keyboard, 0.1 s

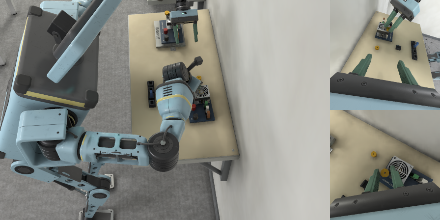R 85 1194 960, 37 82 43, 77 -1 -64, 29. L 60 1152 1162, 10 58 -81, -99 0 -12, 68. Base. Camera 1272, -2 82 57, 100 3 0

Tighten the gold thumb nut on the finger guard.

R> k3 j2
